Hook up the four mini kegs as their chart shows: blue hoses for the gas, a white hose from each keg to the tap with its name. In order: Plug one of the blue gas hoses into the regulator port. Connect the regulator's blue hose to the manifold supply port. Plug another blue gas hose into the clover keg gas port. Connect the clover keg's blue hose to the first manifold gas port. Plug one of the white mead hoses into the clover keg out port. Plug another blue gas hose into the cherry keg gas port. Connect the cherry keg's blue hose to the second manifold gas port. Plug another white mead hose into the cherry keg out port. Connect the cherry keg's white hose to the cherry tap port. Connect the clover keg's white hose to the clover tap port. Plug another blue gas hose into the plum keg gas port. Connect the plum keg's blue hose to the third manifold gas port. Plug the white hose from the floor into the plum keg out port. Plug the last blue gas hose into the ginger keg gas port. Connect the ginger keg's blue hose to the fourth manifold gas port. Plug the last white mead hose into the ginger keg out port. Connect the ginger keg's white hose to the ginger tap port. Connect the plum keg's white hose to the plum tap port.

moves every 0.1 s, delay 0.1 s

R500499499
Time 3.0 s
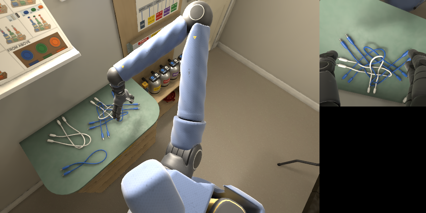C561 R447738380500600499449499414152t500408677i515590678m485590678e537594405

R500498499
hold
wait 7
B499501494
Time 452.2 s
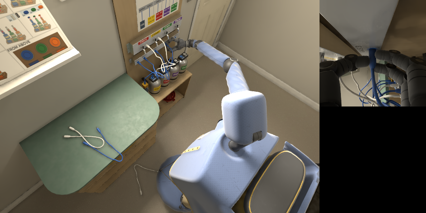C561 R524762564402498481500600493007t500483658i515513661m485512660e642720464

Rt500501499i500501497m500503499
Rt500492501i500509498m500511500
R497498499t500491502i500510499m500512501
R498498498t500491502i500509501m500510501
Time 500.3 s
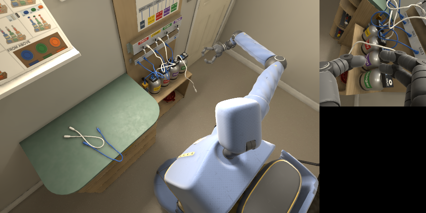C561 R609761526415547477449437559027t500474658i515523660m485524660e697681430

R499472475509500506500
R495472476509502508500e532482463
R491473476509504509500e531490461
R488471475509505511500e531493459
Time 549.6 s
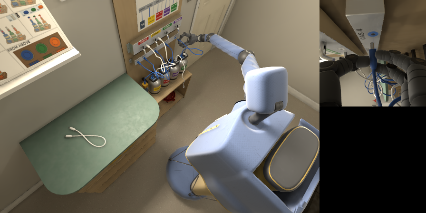C561 R554761581402499479502599489006t500484658i515514661m485513660e677719486

Rm500489494
R500498499
hold
hold
hold
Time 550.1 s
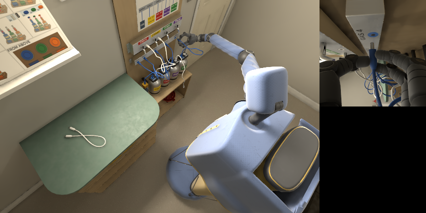C561 R554761582402500479502599489007t500484658i515514661m485513661e677719486

hold
hold
R498499500
R497499501499501500500
R496499502499502499500
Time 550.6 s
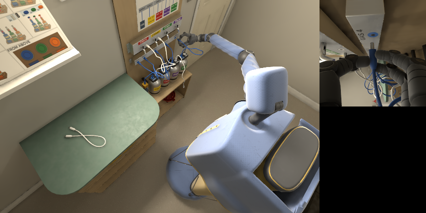C561 R554761582402500479502599489007t500484658i515514661m485513661e676719486

R497499502
R496498502500502500500
R496498502499502500500
R496499502
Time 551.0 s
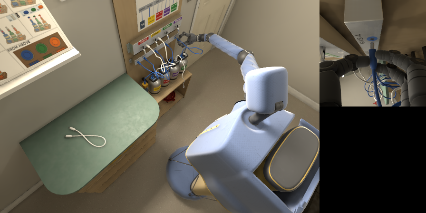C561 R553761584402500481502599488007t500484658i515514661m485513661e676720486

R497497502
R497498501
R497498501
R497498501
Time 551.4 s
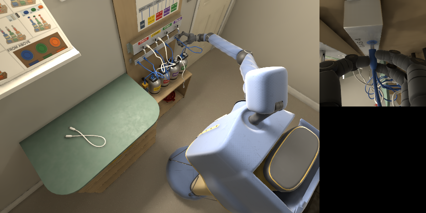C561 R551761585402500482502599487007t500484658i515514661m485513661e674720487

R500498498t500514493i500487493m500487493
R500498498t500514492i500486492
hold
hold
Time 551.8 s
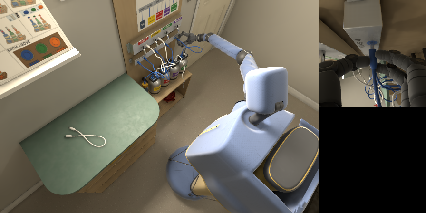C561 R551761585402500482502599487007t500484658i515514661m485513660e674720487

Rm500487493
hold
Rm500488493
Rt500513493i500487493
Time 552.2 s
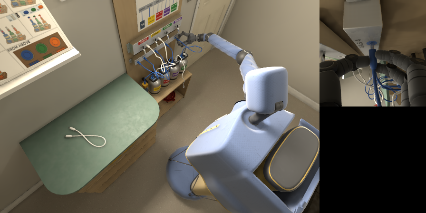C561 R551761585402500482502599487007t500484658i515514661m485513660e674720487

R499497499501500500500t500512493i500488493m500489494
R498497500
R497497500t500513493i500487493m500488494
R496497501t500515492i500485492m500487493
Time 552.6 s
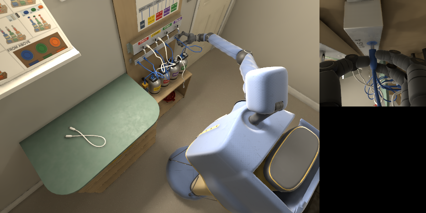C561 R551761585402500482502599488007t500484658i515514661m485513660e674720487

Rt500516490i500484490m500485491
R500498498
Rm500485492
Rt500517490
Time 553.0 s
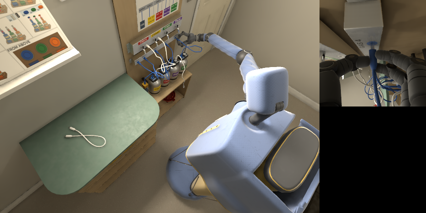C561 R551761585402500483502599488006t500484658i515514661m485512660e674720487

hold
hold
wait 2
R500497497
hold
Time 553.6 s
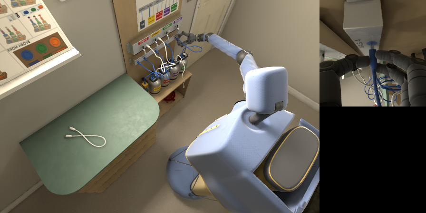C561 R551761585402500483502599488006t500484658i515514661m485513660e674720487

R500498496t500515492i500485492m500487493
R499498496t500512494i500488494m500489495
R498498496
R497497496i500488493
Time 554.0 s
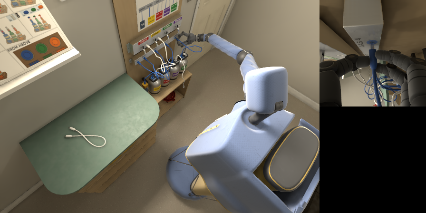C561 R551761585402500483502599488007t500484658i515514661m485513661e675720487

R497497498m500489494
R497497501
R496498503
R500498498t500513492i500486492m500488493
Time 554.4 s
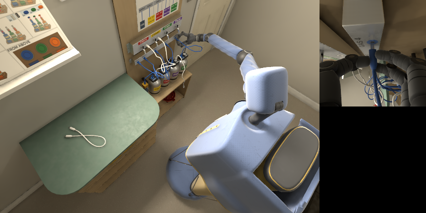C561 R550761584402500482502599488007t500484658i515514661m485513660e674720487

Rt500514492m500487494
Rm500487493
hold
hold
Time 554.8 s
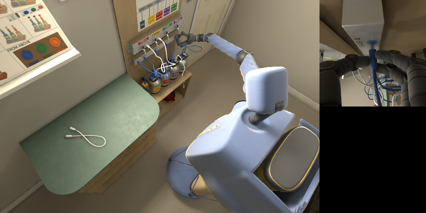C561 R550761584402500483502599488007t500484658i515514661m485513660e675720487

hold
Rt500513493i500487493m500488494
R501498497t500512493i500488493m500489494
R501498496500501500500
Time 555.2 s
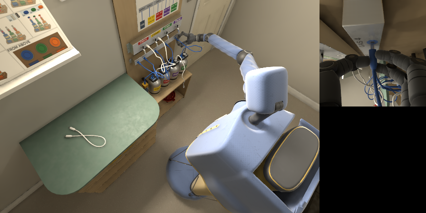C561 R550761584402500482502599488007t500484658i515514661m485513660e675720486

R501498497499502499500t500512494
R500498499499504499500
R499497501
R498498501
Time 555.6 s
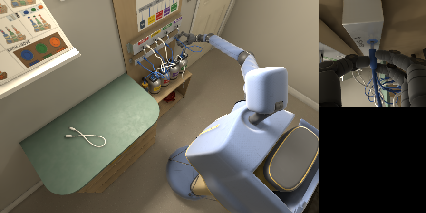C561 R550761584401501486503599487007t500484658i515514661m485513660e678721485

R496497502
R496498502t500513493m500488493
Rt500514492i500486493m500487493
Rt500516491i500485492m500485492
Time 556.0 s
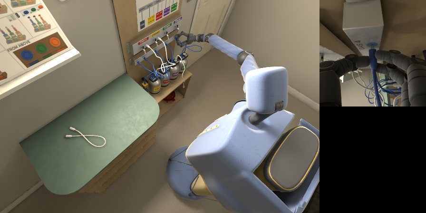C561 R550761585401501486503599487007t500484658i515514661m485513660e676721486

Rt500517490i500484491m500485491
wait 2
R497498499
R496498500
R494498501
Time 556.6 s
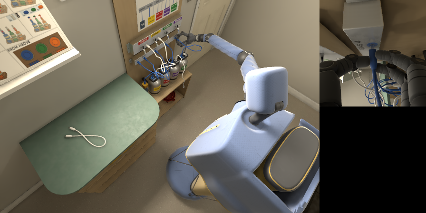C561 R550761585401501487503599487006t500484658i515514661m485513660e676721486

R493498502
R493498502
R493497502
R491498503
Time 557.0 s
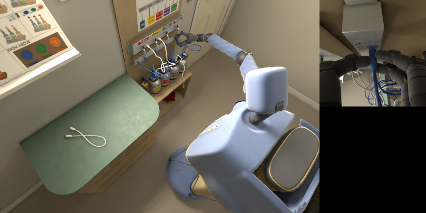C561 R549761586401501487503599487006t500484657i515514661m485513660e674721486

R491498504
R490498505
R489498506
hold
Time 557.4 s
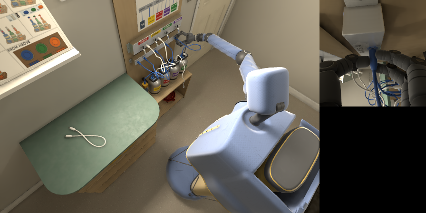C561 R547761588401501487503599487006t500485657i515514660m485512659e671721487

R500498498
hold
hold
hold
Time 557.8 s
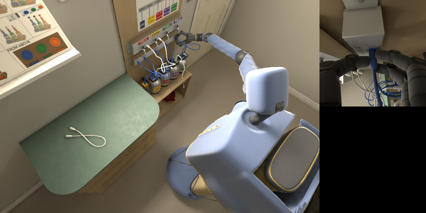C561 R547761588401501487503599487006t500484657i515514660m485512659e672721487

hold
hold
R497498499
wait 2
R499498498
Rt500509495i500491495m500492496
Rt500501500i500499500m500499500
Rt500499500i500501500m500501500
Rt500497500i500503500m500502500
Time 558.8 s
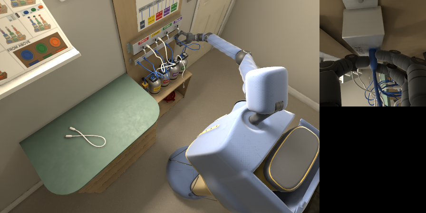C561 R548761588401501486503599487008t500484657i515514661m485513660e672721487

Rt500496500i500504500m500503499
Rt500493501i500509500m500508500
Rt500492501i500509500m500509500
Rt500496501i500508500
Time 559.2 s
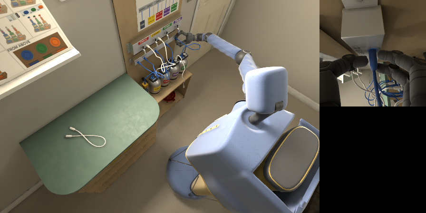C561 R547761588401501486503599487019t500478658i515520660m485519660e672721487

Ri500502499m500503500
hold
R502497498t500497500i500502500m500503500
R505497498i500502500
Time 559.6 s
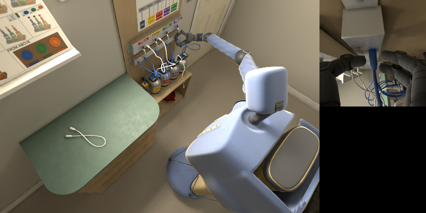C561 R548761588401501486503599487027t500475658i515525660m485524660e673721487

R509498497
R515498495
R521498494
R527497493
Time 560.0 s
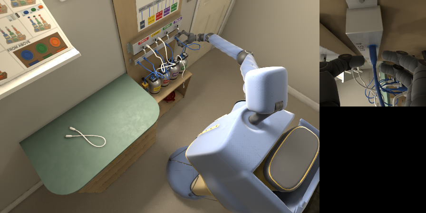C561 R552761587401501487503599487032t500472658i515526660m485526660e676720486

R532495494
R535491495
R536485499
R535477501
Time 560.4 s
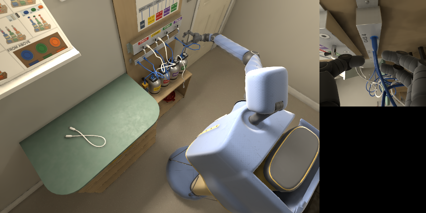C561 R568758586401501487503599487032t500472658i515527660m485526660e688718483

R533467501
R529458497
R525452491
R523448484
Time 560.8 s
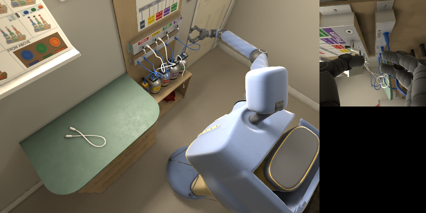C561 R580743586401501487503599487032t500472658i515527660m485526660e700709480

R524449475
R526454466e544478476
R527461460e546470474
R527468457e543463473
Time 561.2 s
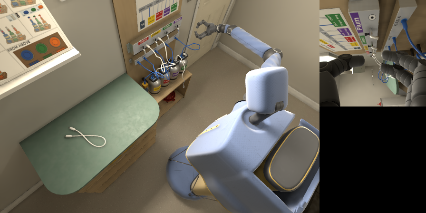C561 R591724574401502487504599487032t500472658i515527660m485526660e720698470

R523475460e534465477
R517482470
R509490482
R503495492
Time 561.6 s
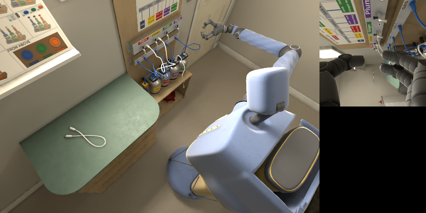C561 R598717562401502487504599487032t500472658i515527660m485526660e730685463

R501498498
hold
hold
hold
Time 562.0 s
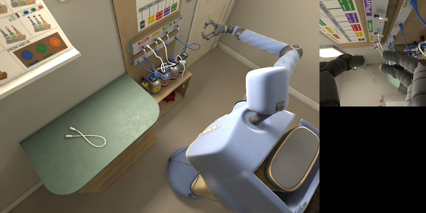C561 R599717561401501486503599487032t500472658i515527660m485526660e731684462

hold
R500498497
hold
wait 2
R493497492497499498500t500503500i500499500m500499500
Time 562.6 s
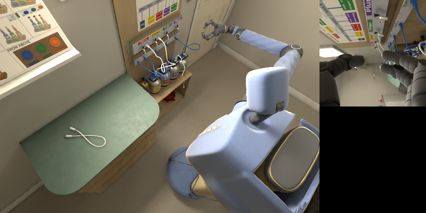C561 R599717561401501486503599487032t500472658i515527660m485526660e731684462

R486495484493497495500t500506498i500496499m500496499
R474491472488495492500t500503500i500499500m500499500
R465489463483493488500t500505498i500496498m500496498
R458488456480491485500t500497501i500500501m500500501
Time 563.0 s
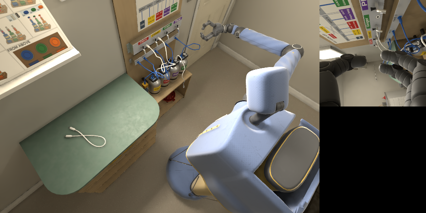C561 R591715553402507481512596475026t500476658i515524659m485524659e731682462

R456487454479490484500t500501499i500497499m500497499
R454487452478490483500t500498501i500500501m500501501
R453488451478489483500t500499501
R452487449477489482500m500501501
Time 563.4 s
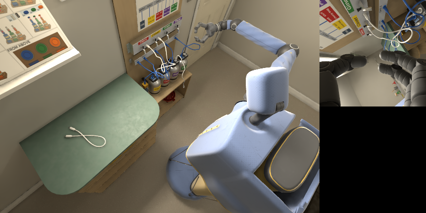C561 R574711534409520464537579451024t500476657i515523659m485523659e722688469

R450487449477489481500e452512534
R449487448477489480500e446510535
R447486446476489480500
R446487446477489480500
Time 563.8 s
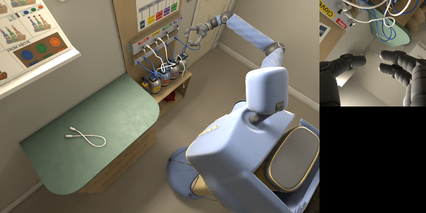C561 R555707512422528443562546437026t500475658i515523660m485524660e703694482

R448488448477490480500
R448488448478490479500
R448488448478489479500e434497524
R448487448478489480500e438489522
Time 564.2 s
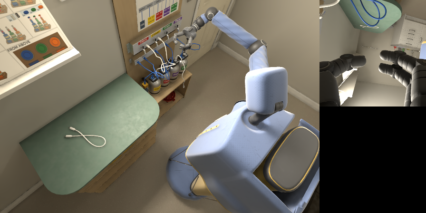C561 R534702490440527425579504439026t500475658i515523660m485524660e676697492

R448488448479490479500e439491517
R449493449483492479500e441497513
R450500452487494479500e442501510
R451510457496498479500
